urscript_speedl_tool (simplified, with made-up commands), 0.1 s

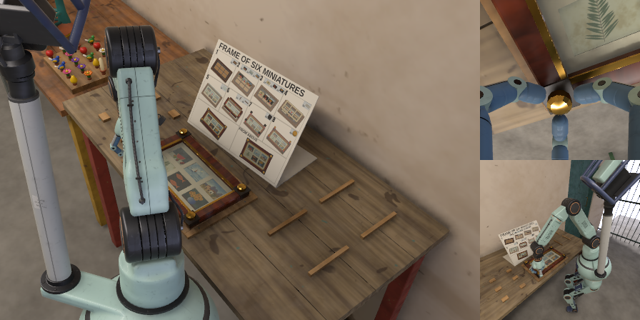R -307 1032 1108, -1 100 0, -25 0 -97, 32, tips 0 -24 133, 21 12 133, -21 12 133. Base. Camera 1075, 1 69 72, 100 -1 0

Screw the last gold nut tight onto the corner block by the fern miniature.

speedl(in_tool([0.000, -0.001, 0.006, 0.03, -0.01, -1.32]), a=5)
rq_move(198)
set_thumb([0.000, 0.000, 0.000])
set_index([0.000, 0.000, 0.000])
set_middle([0.000, 0.000, 0.000])
set_base([0.000, 0.000, 0.00])
